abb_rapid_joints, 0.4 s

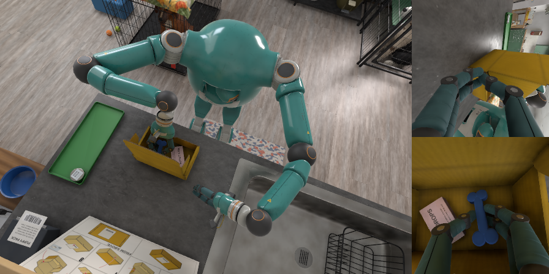R joints 106 73 -66 135 -109 92 4, 471 -170 24, 47 -5 -88, -12 -99 -1, 9, tips 0 -14 145, 12 14 146, -12 10 145. L joints 100 45 -49 59 -51 85 -72, 589 17 87, -26 -80 -53, -17 -50 85, 0, tips 0 5 144, 12 -3 146, -12 -3 146. Torso joints 393. Base. Camera 709 18 829, -40 -3 -92, -25 97 8
T_ROB_R: MoveAbsJ [105.8,72.6,-65.8,135.4,-108.5,91.6,4.0], vmax, fine, tool0;
T_ROB_R: g_MoveTo 9.3;
T_ROB_R: Set_thumb [0.0,-14.2,145.1];
T_ROB_R: Set_index [11.5,14.0,145.9];
T_ROB_R: Set_middle [-11.5,10.4,145.0];
T_ROB_L: MoveAbsJ [100.1,44.8,-49.4,59.1,-50.5,84.9,-71.7], vmax, fine, tool0;
T_ROB_L: g_MoveTo 0.0;
T_ROB_L: Set_thumb [0.0,5.3,144.4];
T_ROB_L: Set_index [11.5,-2.8,146.0];
T_ROB_L: Set_middle [-11.5,-2.9,146.4];
Set_torso [392.9];
Set_base [0.0,0.0,0.0];

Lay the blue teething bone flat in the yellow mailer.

T_ROB_R: MoveAbsJ [106.8,72.8,-64.9,134.6,-105.6,92.3,3.0], vmax, fine, tool0;
T_ROB_R: g_MoveTo 22.0;
T_ROB_R: Set_thumb [0.0,-20.7,145.2];
T_ROB_R: Set_index [11.5,20.4,146.1];
T_ROB_R: Set_middle [-11.5,19.8,145.5];
T_ROB_L: MoveAbsJ [100.1,44.9,-49.4,59.2,-50.5,84.9,-71.7], vmax, fine, tool0;
T_ROB_L: Set_thumb [0.0,3.4,143.6];
T_ROB_L: Set_index [11.5,-1.3,145.3];
T_ROB_L: Set_middle [-11.5,-1.0,145.2];
